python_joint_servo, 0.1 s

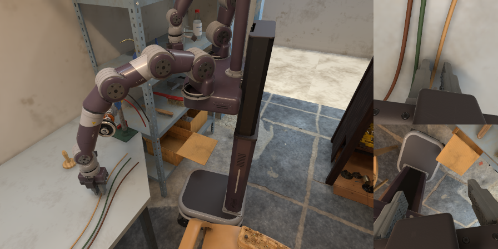R joints -36 -19 36 126 0 37 1, 237 -58 1139, 0 0 -100, 57 -82 0, 94. L joints 46 73 18 61 0 28 62, 384 527 825, 0 0 -100, 95 31 0, 20. Torso joints 843. Base. Camera -148 929 1599, 26 -74 -62, -95 -31 -3
right.servo_j([-0.629, -0.331, 0.624, 2.205, 0.004, 0.639, 0.022])
right.gripper.move(0.094)
left.servo_j([0.806, 1.281, 0.316, 1.059, -0.004, 0.484, 1.080])
left.gripper.move(0.020)
torso.move(0.843)
base.move(0.000, 0.000, 0.000)

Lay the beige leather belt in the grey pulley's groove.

left.servo_j([0.806, 1.306, 0.314, 1.040, -0.004, 0.477, 1.079])
